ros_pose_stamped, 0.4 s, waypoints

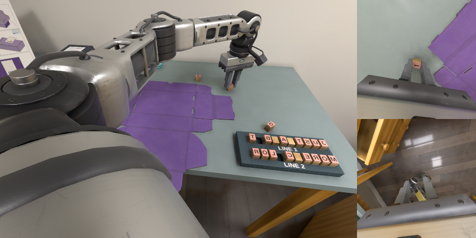R 271 -370 113, 0 0 -100, -68 -74 0, 34. L 563 384 25, 0 0 -100, -96 28 0, 21. Base. Head 54 46. Camera 87 65 385, 41 57 -72, 81 -58 0
right_pose: {position: {x: 0.2705, y: -0.3699, z: 0.1127}, orientation: {x: 0.931, y: -0.364, z: -0.001, w: 0.001}}
right_gripper: {position: 0.0338}
left_pose: {position: {x: 0.5632, y: 0.3837, z: 0.0251}, orientation: {x: 0.599, y: -0.801, z: -0.001, w: 0.002}}
left_gripper: {position: 0.0211}
base: {forward: 0.0000, left: 0.0000, turn_left: 0.000}
head: {pan: 0.947, tilt: 0.799}

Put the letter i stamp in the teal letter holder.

left_pose: {position: {x: 0.5633, y: 0.3837, z: 0.0301}, orientation: {x: 0.598, y: -0.801, z: -0.001, w: 0.002}}
left_gripper: {position: 0.0000}
base: {forward: 0.0002, left: -0.0001, turn_left: 0.000}
